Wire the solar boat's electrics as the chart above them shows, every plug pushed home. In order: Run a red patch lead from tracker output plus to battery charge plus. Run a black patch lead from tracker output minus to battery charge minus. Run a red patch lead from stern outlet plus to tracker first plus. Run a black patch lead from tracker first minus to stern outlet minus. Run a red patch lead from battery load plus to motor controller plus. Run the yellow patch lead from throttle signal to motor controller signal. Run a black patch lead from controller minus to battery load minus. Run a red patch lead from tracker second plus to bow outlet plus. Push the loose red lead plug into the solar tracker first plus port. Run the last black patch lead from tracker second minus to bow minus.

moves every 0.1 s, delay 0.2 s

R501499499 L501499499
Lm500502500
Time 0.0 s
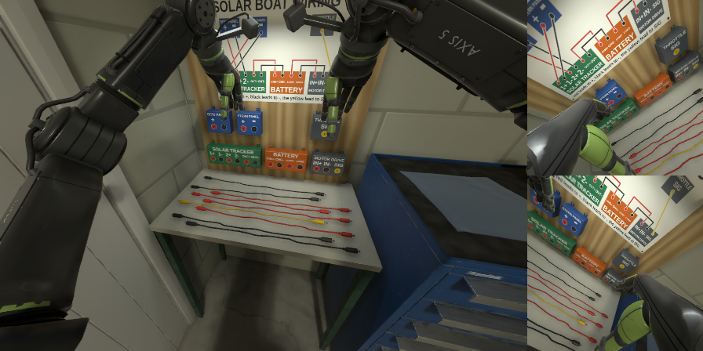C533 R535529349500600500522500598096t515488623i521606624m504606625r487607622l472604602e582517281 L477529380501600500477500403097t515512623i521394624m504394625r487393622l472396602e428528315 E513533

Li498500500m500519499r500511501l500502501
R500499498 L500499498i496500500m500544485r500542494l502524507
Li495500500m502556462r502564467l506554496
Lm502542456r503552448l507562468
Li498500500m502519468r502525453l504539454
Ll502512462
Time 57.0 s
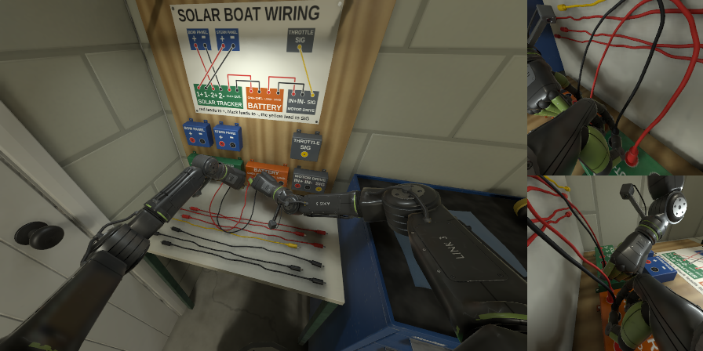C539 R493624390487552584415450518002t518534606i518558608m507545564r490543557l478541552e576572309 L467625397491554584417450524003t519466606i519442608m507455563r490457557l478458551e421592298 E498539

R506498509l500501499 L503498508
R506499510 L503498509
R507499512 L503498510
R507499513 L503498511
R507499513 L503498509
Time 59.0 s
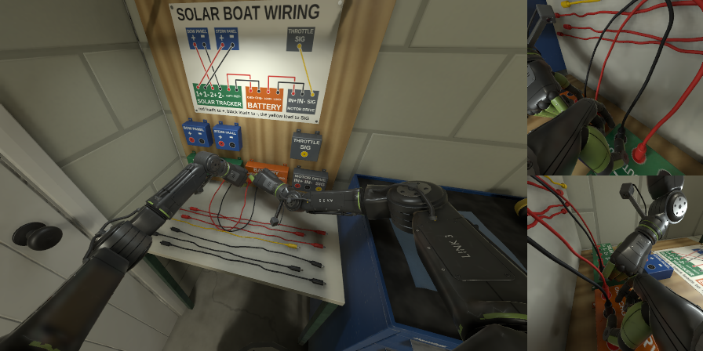C539 R495620390487552585415450518012t518528607i518566608m507544570r490540561l479539555e578569308 L470621397491554584417450523012t521472606i518437607m507455563r490457556l478458551e422591299 E498539

R500490478499504499500t499500500m500500501r500500502l501500502e504486500 L495486477500497499500m499500506r500500502l501501504
R507495480498507498500r500500502e503488500 L496483479502492497500t499500500r500500502
R513500482496511498500r500500502e500488501 L496482481502488496500r500500502l500500503
R517502484495515498500r500500502 L496480483503485495500m500500501r500500502l500500502
R519504485494516497500 L495481485503484495500r500500502
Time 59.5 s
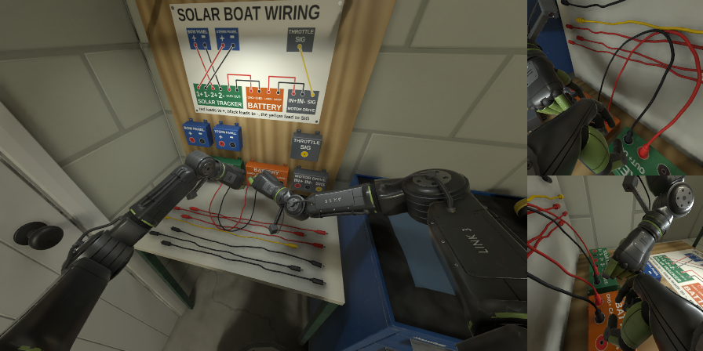C539 R496616379493553584416451524011t517529607i518565608m506543574r490540564l479539559e582561308 L468614385487553584414451518011t518471606i518436608m506456573r490459562l479461558e412593293 E498539

R519505487494516496500 L494482486503483495500r500500502
R519505488495516496500 L494485487503483495500
R519505487495517497500 L492493490503484495500r500501501
R519505487495517497500e492499503 L488500494503484495500
R519505488495516497500e491497503 L486507497503484495500
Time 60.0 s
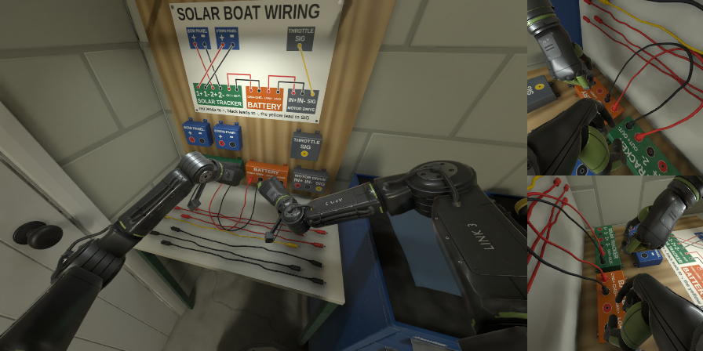C539 R508618371520561577425459552011t517529607i518565608m506543574r490540566l479539560e581557309 L464604377468551580409460489011t518471607i518435608m506456574r490459565l479461560e409596290 E498539

R519504488494516497500e493501502 L484512498503484495500
R519505488494517497500e494503502 L484513499504483495500
R519506488495516497500 L483515500503483495500
R519505488495516497500 L483514500503484495500
R520505488494516496500 L483513499503484495500
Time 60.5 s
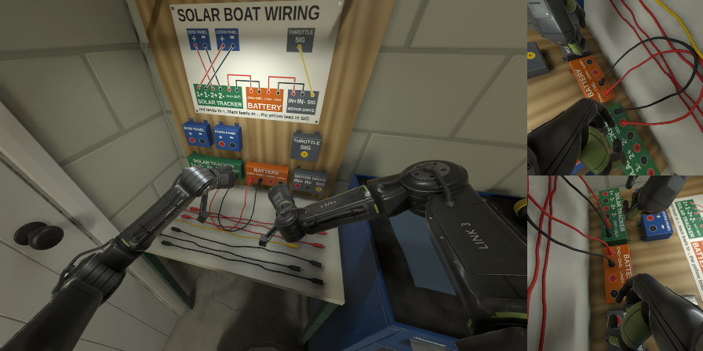C539 R519622364545567560444469577011t517529607i518565608m506543574r490540566l479539560e578558310 L455609375449551570414471459011t518471607i518435608m506456574r490460566l479461560e409603285 E498539

R520505488494516496500 L483514499503484495500
R520505488495517497500 L483514500504484495500
R520505488495517497500 L483514500504484496500
R520505489495516497500e496503501 L483514500503483496500
R521505489495516497500 L483513500503483495500
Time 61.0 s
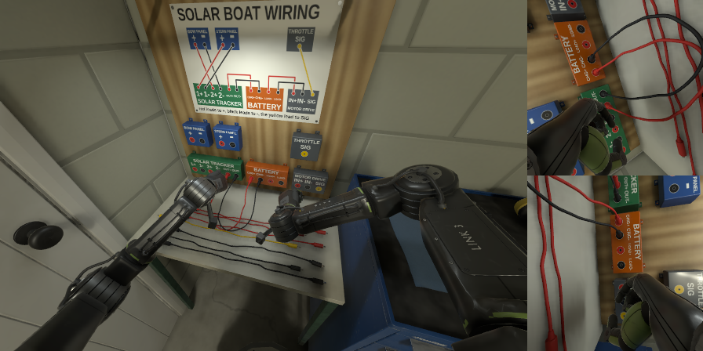C539 R531626357563569536468481593011t517529607i518565608m506543574r490540566l479539560e577561310 L445617375436554554428482433011t518471607i518435608m506456574r490460566l479461560e412609281 E498539

R521505489495516497500 L483513500503484495500
R521506489494516497500 L483514499503484495500
R521506489494516497500 L482513500503484495500
R521506488495516497500 L482513500503484495500
R520506489495516497500e499502500 L483513500503484496500
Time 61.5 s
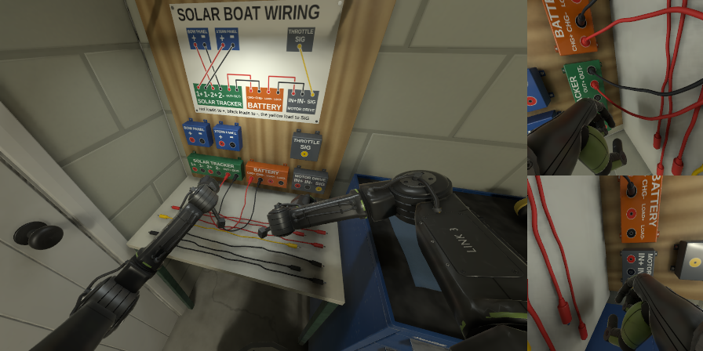C539 R543629350574567507498492600011t517529607i518565608m506543574r490540566l479539560e576564310 L434626375427558535452492413011t518471607i518435608m506456574r490460566l479461560e416614278 E498539

R516504492496513497500e495496502 L487510500503488497500
R511502494497508498500e495496502 L491506500502492498500
R505500496499504499500 L495502499501496499500
R502499498
hold
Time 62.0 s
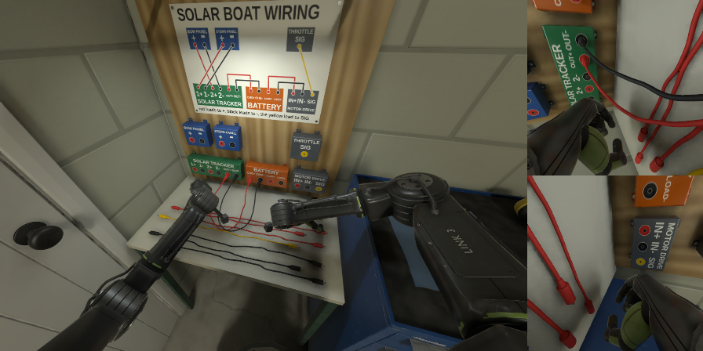C539 R552633345575563483523500597011t517529607i518565608m506543574r490540566l479539560e576565310 L426633375424563519475499403011t518471607i518435608m506456574r490460566l479461560e420616278 E498539

L500499499500500500500
hold
hold
hold
L500498500
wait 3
R500503499 L499507497
